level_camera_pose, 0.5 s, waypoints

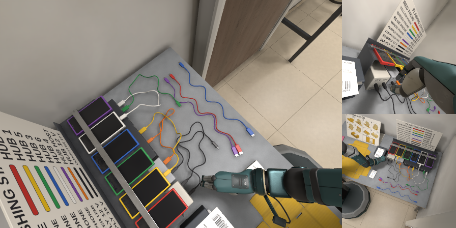R 85 590 -37, -42 90 -7, -90 -41 16, 10, tips 15 29 124, 15 64 126, 6 44 75. Base. Camera 719, -5 95 31, 100 5 0
R521648241458590493410459516010t500500500i500500500m500500500 B500500500

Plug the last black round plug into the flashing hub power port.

R524642241461589526410470469010i500501500
